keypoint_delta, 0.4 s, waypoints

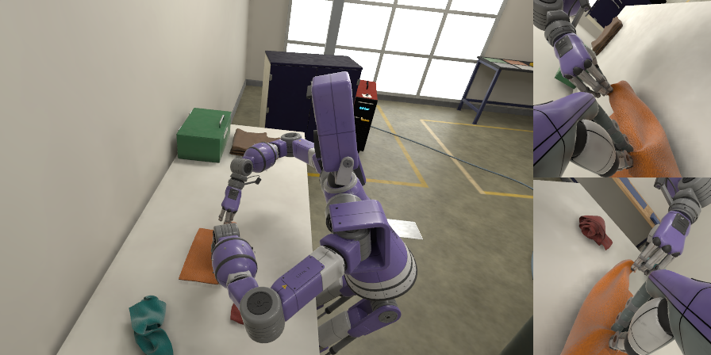R -76 878 1018, -23 97 -2, -8 -4 -100, 0, tips 16 37 125, 20 52 126, 8 51 126, -12 47 122. L -85 879 849, -23 97 5, -3 4 -100, 0, tips 15 -41 124, 21 -54 127, 5 -42 123, -13 -47 122. Base. Camera 991, 5 54 84, 100 -9 0

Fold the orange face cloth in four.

R471528501509502500509502500t503538480i499478489m496487493r500500500 L471528502509502494509502503t505464481i498525488m500505497r500500500 B500500500
